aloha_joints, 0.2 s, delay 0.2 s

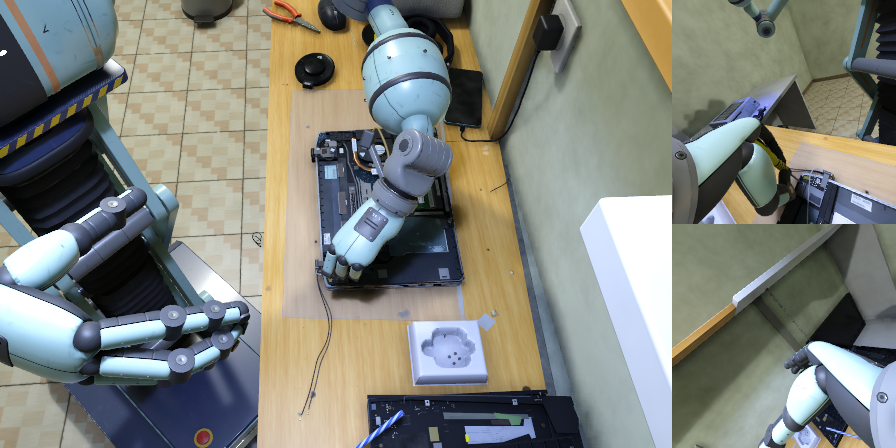R joints 63 36 -30 127 -118 72 -74, 506 -37 492, 7 94 -32, 99 -10 -8, 96, tips 15 -12 123, 21 106 124, 4 106 125, -13 107 122. L joints 50 60 -66 102 107 -61 -56, 443 212 73, -12 -9 -99, -9 99 -8, 0, tips 18 -34 106, 19 -55 108, 6 -44 66, -10 -42 57. Torso joints 488. Camera 707 -103 814, -36 41 -84, 74 67 1
[0.877, 1.043, -1.154, 1.785, 1.872, -1.060, -0.972, 0.00, 0.018, -0.034, 0.106, 0.019, -0.055, 0.108, 0.006, -0.044, 0.066, -0.010, -0.042, 0.057, 1.098, 0.631, -0.518, 2.209, -2.062, 1.252, -1.291, 1.00, 0.015, -0.012, 0.123, 0.021, 0.106, 0.124, 0.004, 0.106, 0.125, -0.013, 0.107, 0.122, 0.488]

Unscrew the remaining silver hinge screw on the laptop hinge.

[0.868, 1.118, -1.202, 2.010, 1.499, -0.873, -0.544, 0.00, 0.018, -0.039, 0.104, 0.020, -0.051, 0.106, 0.006, -0.045, 0.063, -0.010, -0.042, 0.056, 1.099, 0.630, -0.519, 2.207, -2.062, 1.252, -1.292, 1.00, 0.015, -0.012, 0.123, 0.021, 0.106, 0.124, 0.004, 0.106, 0.125, -0.013, 0.107, 0.122, 0.488]
